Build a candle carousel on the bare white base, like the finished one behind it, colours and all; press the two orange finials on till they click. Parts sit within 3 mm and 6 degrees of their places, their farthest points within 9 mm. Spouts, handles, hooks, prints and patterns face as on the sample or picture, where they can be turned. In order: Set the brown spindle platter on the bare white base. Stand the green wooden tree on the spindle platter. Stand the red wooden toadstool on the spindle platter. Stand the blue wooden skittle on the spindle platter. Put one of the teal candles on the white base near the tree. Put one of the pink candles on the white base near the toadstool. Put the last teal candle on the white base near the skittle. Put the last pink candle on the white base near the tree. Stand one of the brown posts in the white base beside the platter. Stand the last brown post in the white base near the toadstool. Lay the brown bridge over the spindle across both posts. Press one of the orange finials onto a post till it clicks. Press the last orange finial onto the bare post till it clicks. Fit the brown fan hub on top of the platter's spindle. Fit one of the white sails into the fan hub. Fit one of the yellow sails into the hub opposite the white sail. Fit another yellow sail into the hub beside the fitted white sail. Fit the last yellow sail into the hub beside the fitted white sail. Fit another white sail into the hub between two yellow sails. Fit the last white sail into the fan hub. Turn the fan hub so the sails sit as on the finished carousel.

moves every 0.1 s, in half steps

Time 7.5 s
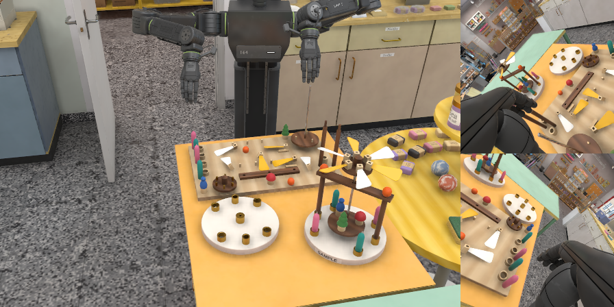C534 R470675608500600500496500400081t513490603i518589604m503590605r489590602l476588586e417633685 L565654602500600500504500600081t513510603i518411604m503410605r489410602l476412586e628610670

R501498502 L501498502
R501494502 L501494502
R501482502e501484498 L501482502e499484498
R501466502e501466498 L501466502e499468498
R501448502e501450498 L501448502e499452498
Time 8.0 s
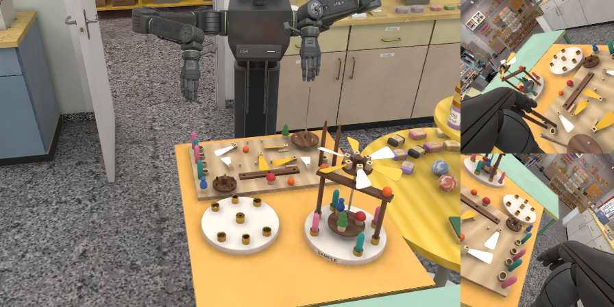C534 R470673607500600500496500400081t513490603i518589604m503590605r489590602l476588586e417631685 L565652602500600500504500600081t513510603i518411604m503410605r489410602l476412586e628608670

R501434502e502442499 L501434502e496444499
R499434502e502442499 L501434502e496444499
R499438502e502446499 L499438502e496446499
R499446502e501450498 L499448502e499450498
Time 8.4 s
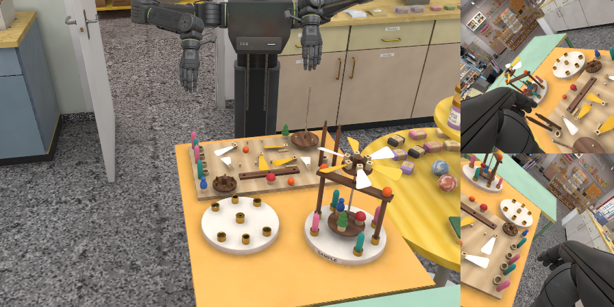C534 R470663608500600500496500400081t513490603i518589604m503590605r489590602l476588586e417622685 L565642602500600500504500600081t513510603i518411604m503410605r489410602l476412586e628599671

R501446502e501448498 L499448502e499448498
R501446502e501446498 L501448502e499448498
R501446502e501446498 L501446502e499448498
R501446502e501448496 L501446504e499448498
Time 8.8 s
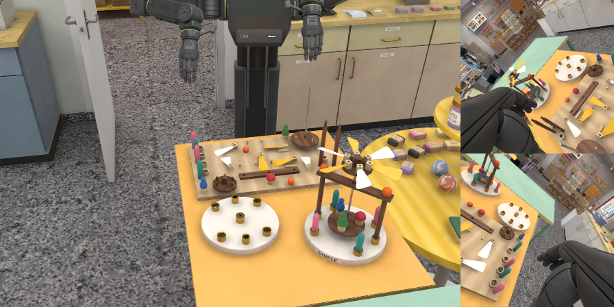C534 R470655608500600500496500400081t513490603i518589604m503590605r489590602l476588586e417614685 L565633602500600500504500600081t513510603i518411604m503410605r489410602l476412586e628590671

R501454502e501450496 L501452504e499448496
R501468502e501460496 L501468502e499460496
hold
hold
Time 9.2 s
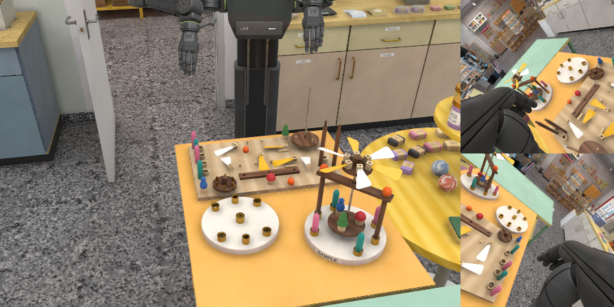C534 R470649608500600500496500400081t513490603i518589604m503590605r489590602l476588586e417607685 L565628602500600500504500600081t513510603i518411604m503410605r489410602l476412586e628583670

hold
hold
hold
B500500501
B501497506
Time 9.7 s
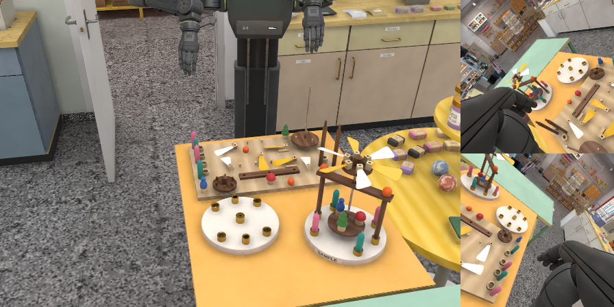C534 R470649607500600500496500400081t513490603i518589604m503590605r489590602l476588586e417606685 L565627602500600500504500600081t513510603i518411604m503410605r489410602l476412586e628583670

B504491516
B507485527
B509479537
B511474546
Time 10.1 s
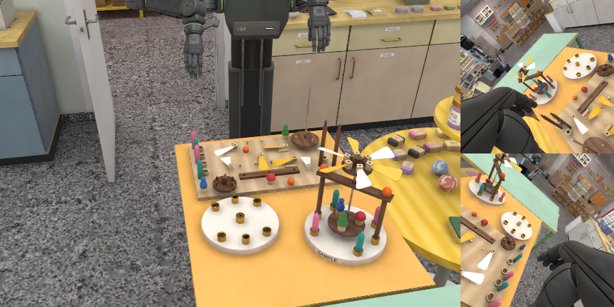C534 R476649599500600500505500400081t513490603i518589604m503590605r489590602l476588586e416606674 L571627603500600500495500600081t513510603i518411604m503410605r489410602l476412586e627583675

B514469555
B516466563
B518463569
B520460573
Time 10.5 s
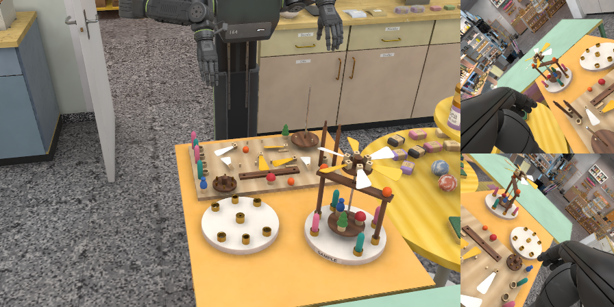C534 R489649584500600500524500403081t513490603i518589604m503590605r489590602l476588586e415606647 L581627605500600500476500597081t513510603i518411604m503410605r489410602l476412586e623583687

B521458577
B521457579
B521457579
B521458578
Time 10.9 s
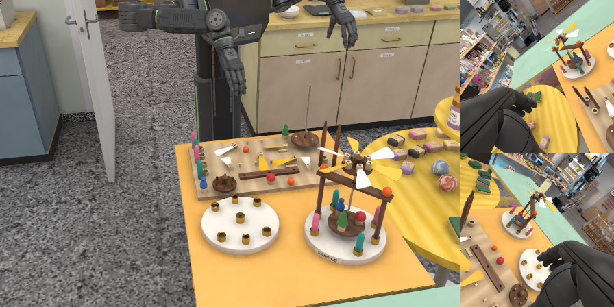C534 R508649568500600500547500411081t513490603i518589604m503590605r489590602l476588586e422606612 L593627611500600500453500588081t513510603i518411604m503410605r489410602l476412586e615583700

B520459576
B519461572
B517464567
B515467560
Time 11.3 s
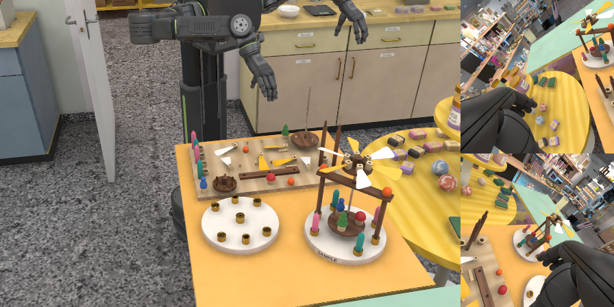C534 R529649558500600500564500423081t513490603i518589604m503590605r489590602l476588586e436606583 L603627618500600500436500577081t513510603i518411604m503410605r489410602l476412586e605583711

B513471552
B511477543
B508482533
B505487522
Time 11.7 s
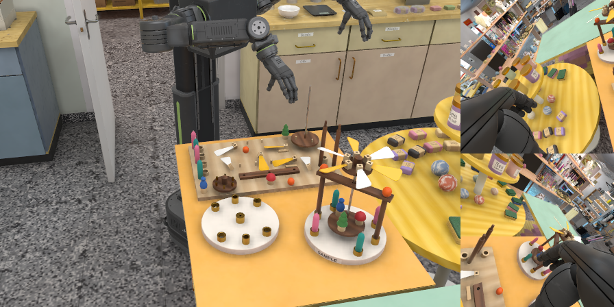C534 R542649555500600500573500432081t513490603i518589604m503590605r489590602l476588586e447606567 L607627623500600500427500568081t513510603i518411604m503410605r489410602l476412586e598583716

B503493512
hold
hold
hold
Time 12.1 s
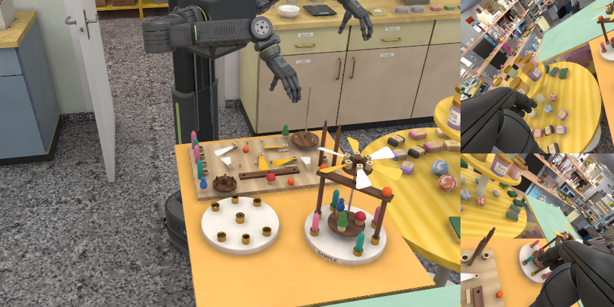C534 R543649555500600500574500433081t513490603i518589604m503590605r489590602l476588586e449606564 L608627624500600500426500567081t513510603i518411604m503410605r489410602l476412586e596583717

hold
hold
hold
R498498501
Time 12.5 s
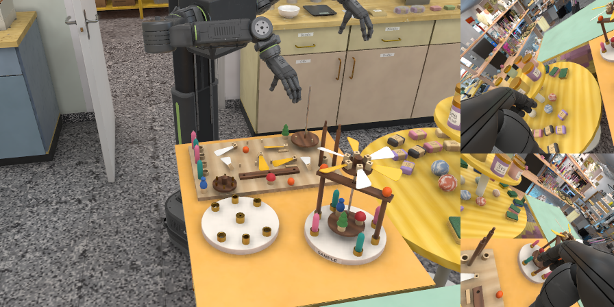C534 R543649555500600500574500433081t513490603i518589604m503590605r489590602l476588586e449606564 L608627624500600500426500567081t513510603i518411604m503410605r489410602l476412586e596583717

hold
hold
R499482504
R499466502
R499454502
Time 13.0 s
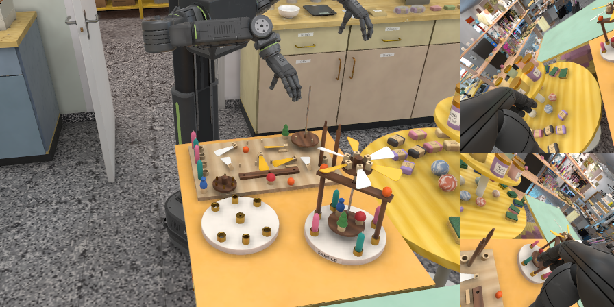C534 R543647555500600500574500433081t513490603i518589604m503590605r489590602l476588586e449606564 L608627624500600500426500567081t513510603i518411604m503410605r489410602l476412586e596583717

R499452502
R499464504
hold
hold
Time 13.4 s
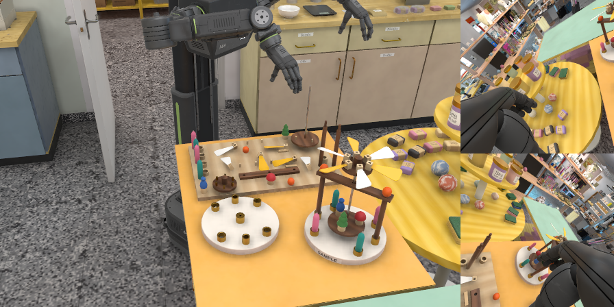C534 R543641555500600500574500433081t513490603i518589604m503590605r489590602l476588586e450604565 L608627624500600500426500567081t513510603i518411604m503410605r489410602l476412586e596583717

R498496501
hold
hold
R499498504
R505500512507502496500
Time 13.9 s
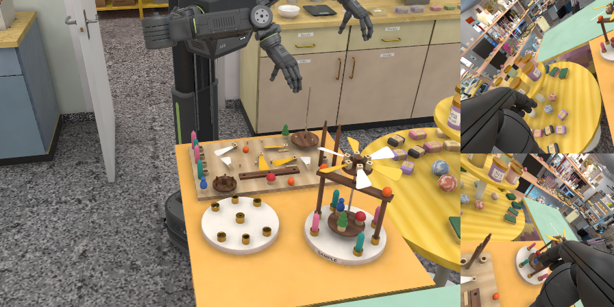C534 R543640555500600500574500433081t513490603i518589604m503590605r489590602l476588586e450604565 L608627624500600500426500567081t513510603i518411604m503410605r489410602l476412586e596583717

R515500527517504490500e508496500
R529500547533506484500e513496499
R543496572550510476500e518490501
R555490594568516471500e523492500
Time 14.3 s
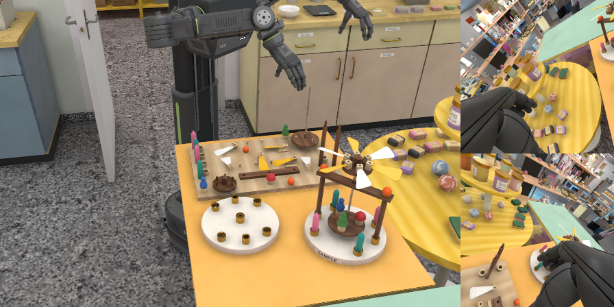C534 R548640563510598519571507430081t513490603i518589604m503590605r489590602l476588586e451603565 L608627624500600500426500567081t513510603i518411604m503410605r489410602l476412586e596583717

R566478614588524468500e527494499
R575460628607534467500e529492500
R581440634627542468500e537494500
R586416631646552474500e537488502
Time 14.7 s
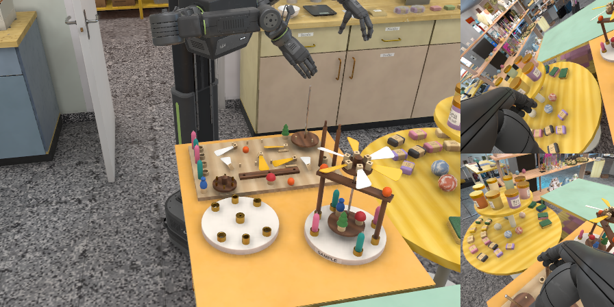C534 R561633585533568566562537431081t513490603i518589604m503590605r489590602l476588586e455602565 L608627624500600500426500567081t513510603i518411604m503410605r489410602l476412586e596583717

R590394620663560480500e541488503
R592374596679568491500e545490504
R595366563692576503500e546492504
R595370524703580514500e548494505
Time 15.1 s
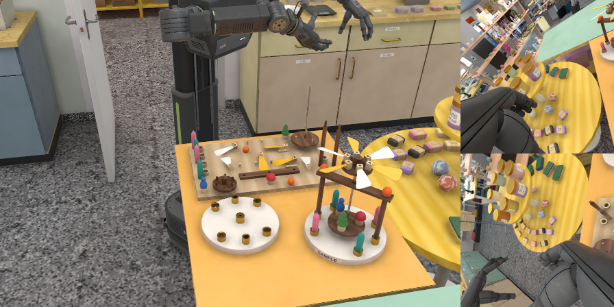C534 R577611600565489576545585474081t513490603i518589604m503590605r489590602l476588586e462599565 L608627624500600500426500567081t513510603i518411604m503410605r489410602l476412586e596583717

R594388484713582523500e552494506
R589416448720582531500e550492507
R578452420722584536500
R566494404721586540500
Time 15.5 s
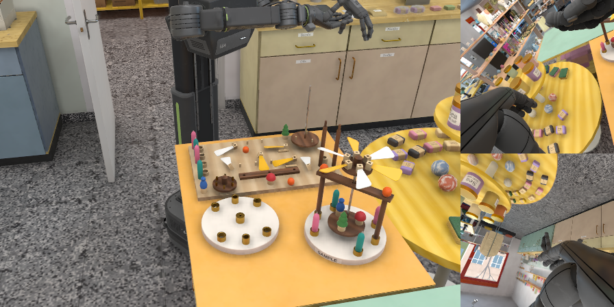C534 R593597590589455496538570560081t513490603i518589604m503590605r489590602l476588586e470597567 L608627624500600500426500567081t513510603i518411604m503410605r489410602l476412586e596583717

R547536403719588541500
R528572414711590541500e544490514
R508600434700592540500e543488516
R486614459684596540500e541486517
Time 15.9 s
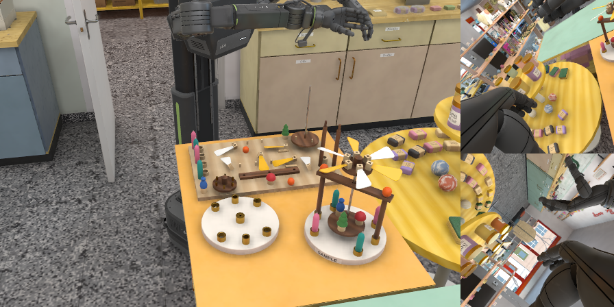C534 R597610574572522435568494573081t513490603i518589604m503590605r489590602l476588586e477596569 L608627624500600500426500567081t513510603i518411604m503410605r489410602l476412586e596583717

R470618479669598540500e537486516
R453612498651596539500e532490513
R440598506633596536500e524490511
R431578510615592536500e514492508
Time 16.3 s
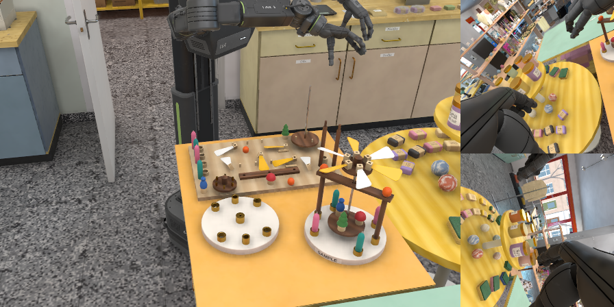C534 R589629573529584455596473511081t513490603i518589604m503590605r489590602l476588586e481594571 L608627624500600500426500567081t513510603i518411604m503410605r489410602l476412586e596583717

R428556512595586532500
R432538513578576527500
R442524513560562523500
R456514511543546518500
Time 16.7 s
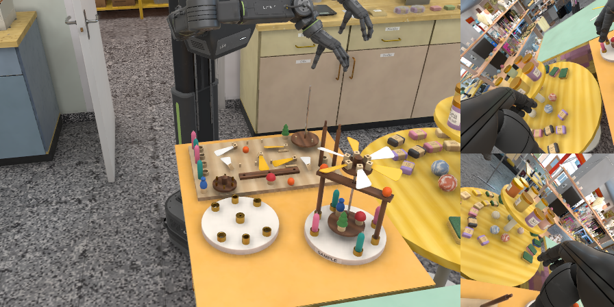C534 R578637576503599489593493464081t513490603i518589604m503590605r489590602l476588586e481593571 L608627624500600500426500567081t513510603i518411604m503410605r489410602l476412586e596583717

R471506507526528511500
hold
R493500502503506503500
hold
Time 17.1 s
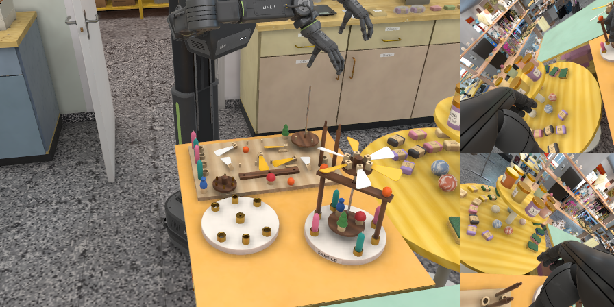C534 R576637577499600497589500455081t513490603i518589604m503590605r489590602l476588586e481593571 L608627624500600500426500567081t513510603i518411604m503410605r489410602l476412586e596583717

hold
R498498501500500500500
hold
Rm500498500
Ri498500500m500483498r500489501l500497502
Ri496500500m500460486r500467495l501480506
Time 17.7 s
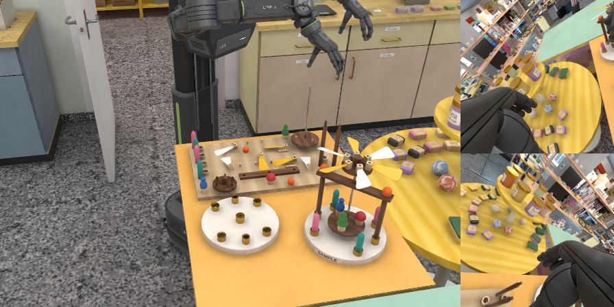C534 R576637577498600497589500455081t513490603i517589604m503585605r489588602l476587586e481593571 L608627624500600500426500567081t513510603i518411604m503410605r489410602l476412586e596583717

Ri496500500m501452466r501448474l505453495
Ri497500500m502465461r502457457l506448471
Rm502485471r502476462l504466461
Rr501496479l501491470
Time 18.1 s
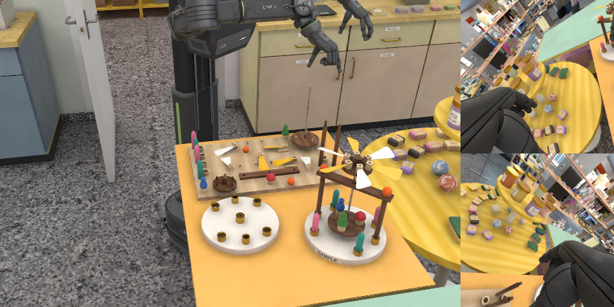C534 R576637577498600497589500455061t513490603i513589604m505537567r491534565l482532565e481593571 L608627624500600500426500567081t513510603i518411604m503410605r489410602l476412586e596583717

Rr501499494l500500488
Rt500501500i500499500r500500495l500501495
R495506511500498500500t500506501i500494501m500500499
R491516525500496500500t500509499i500489497
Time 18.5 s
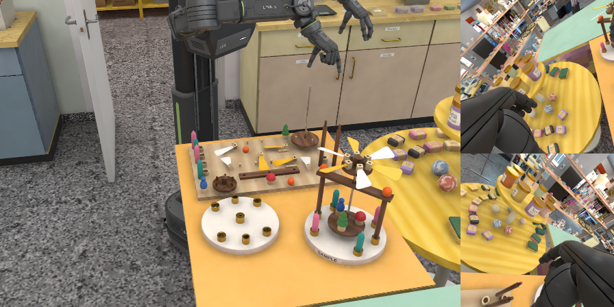C534 R576637577498600497589500455058t513491604i513587604m505536563r492534556l482533551e481593571 L608627624500600500426500567081t513510603i518411604m503410605r489410602l476412586e596583717

R485538546500492500500t500512494i500485489
R480562567498490501500t500513488i500487487e505512497
R475582582498486501500t500511488i500490490e509516496
R473590590498484501500t500512492i500490496e517518498
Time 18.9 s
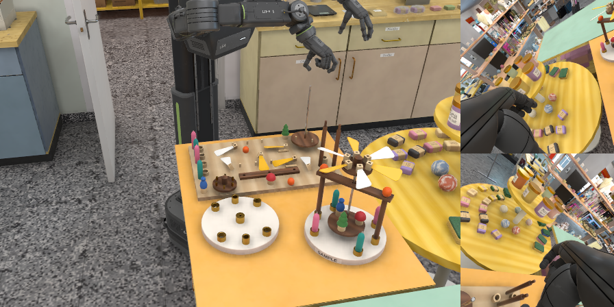C534 R573646586498600496592500460033t513507594i513569593m505536562r492534555l482533550e482595570 L608627624500600500426500567081t513510603i518411604m503410605r489410602l476412586e596583717

R477584577500486500500t501511496i501490499
R482572557t501510499i502488500
R487552532t501510499i501492500
R493528517500498500500t501508500
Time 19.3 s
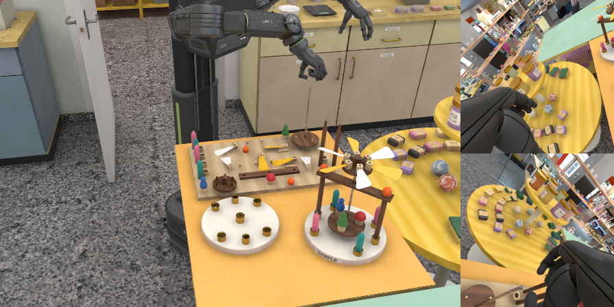C534 R571658596498600495594500465015t514519591i515556592m505536562r492534555l482533550e484598570 L608627624500600500426500567081t513510603i518411604m503410605r489410602l476412586e596583717

Ri500497500
R497502503t500502500
Rt499498499i501493498m500500499r500500499l501500499
Rt500498500i500499500m499500500r500500501l501500500
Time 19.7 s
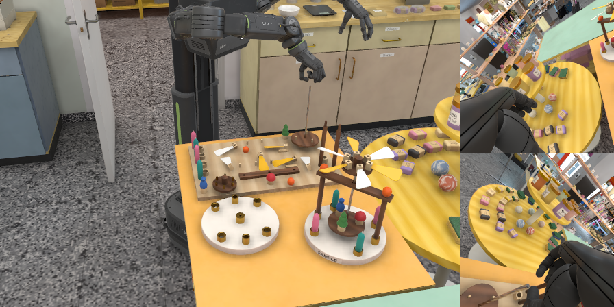C534 R570660597498600495594500466008t514524591i515553592m505536562r492534555l482533550e484599570 L608627624500600500426500567081t513510603i518411604m503410605r489410602l476412586e596583717

Rt500500499i500498499r500500501
Rt501508497i501495497m500500499r500500499l500500499
Rt500503500i500501500m500500501r500501500l500499500
R496498501t500500501i499503501r500501500l500499500
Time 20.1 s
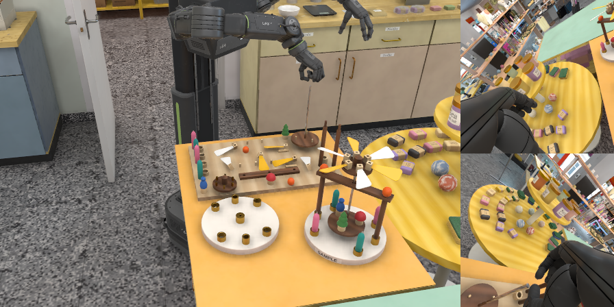C534 R570660597498600495594500466002t515528589i516548589m505536561r492534555l482533550e484599570 L608627624500600500426500567081t513510603i518411604m503410605r489410602l476412586e596583717

Rt500498502i499504502m500500501r500500501l500500501
hold
hold
hold
R498512499
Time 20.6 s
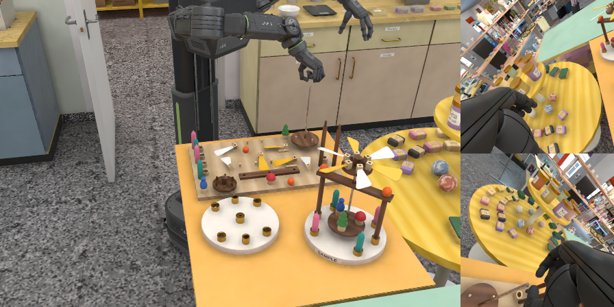C534 R570660597498600495594500466006t515526591i515552591m505536563r492534556l482533551e484599570 L608627624500600500426500567081t513510603i518411604m503410605r489410602l476412586e596583717

R498526499
R498540499
R498546499
R498550501
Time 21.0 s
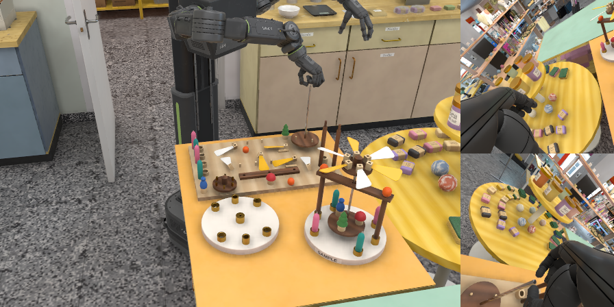C534 R570665597498600495594500466006t515526591i515552591m505536563r492534556l482533551e485602569 L608627624500600500426500567081t513510603i518411604m503410605r489410602l476412586e596583717

R498550501
R499548504e513524499
R500540506
R498528506
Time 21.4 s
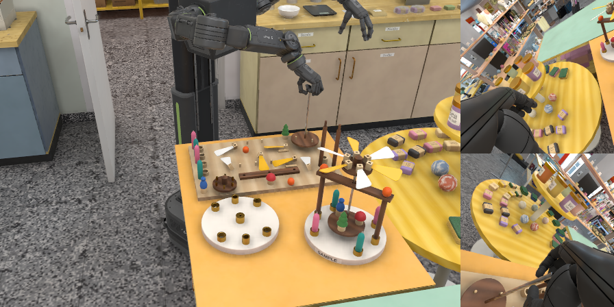C534 R570673597498600495594500466006t515526591i515552591m505536563r492534556l482533551e487606569 L608627624500600500426500567081t513510603i518411604m503410605r489410602l476412586e596583717

hold
hold
hold
hold
Rt500504500i500497500
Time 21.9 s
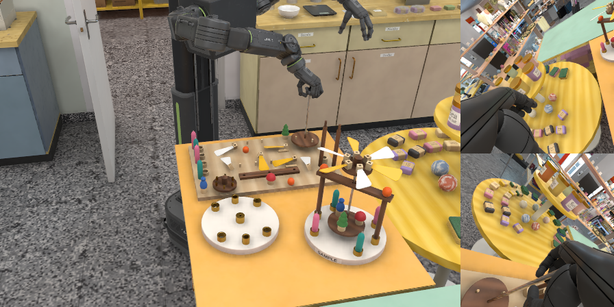C534 R570675597498600495594500466006t515526591i515552591m505536563r492534556l482533551e487607569 L608627624500600500426500567081t513510603i518411604m503410605r489410602l476412586e596583717

R500502500t500507499i501495500
hold
R498502501t500504500i501495500
R498502501i500495500
